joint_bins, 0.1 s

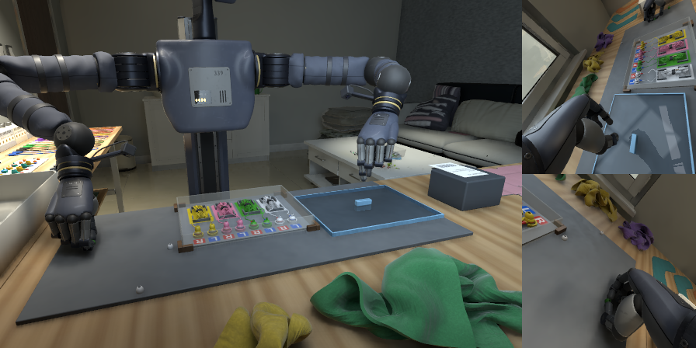R joints 93 72 -120 121 37 -48 73, 486 -310 4, 0 0 -100, 100 0 0, 0, tips 18 35 105, 19 55 107, 7 44 71, -10 40 63, -21 40 57. L joints 86 69 -90 103 100 -51 -20, 528 277 105, 0 0 -100, -64 77 0, 7, tips 15 -31 125, 16 -63 126, 6 -43 74, -10 -40 66, -21 -39 59. Torso joints 550. Base. Camera 1110 -147 324, -91 28 -30, 29 96 -2

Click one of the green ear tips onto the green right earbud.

128 128 128 128 128 128 128 0 128 128 128 128 128 128 128 128 128 128 128 128 128 128 127 128 128 128 128 128 128 128 19 128 128 128 128 128 128 128 128 128 128 128 128 128 128 128 128 128 128 128
